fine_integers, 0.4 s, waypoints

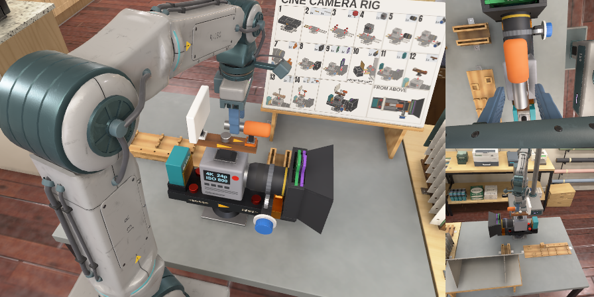R 422 -91 338, 0 -1 -100, -100 0 0, 44. Base. Camera -112 -196 795, 68 18 -71, 23 -97 -2
42193,-9145,33802,22144,-22242,86,4427,0,0,0

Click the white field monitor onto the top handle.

42131,-9123,29085,22152,-22236,94,3527,3,0,-5
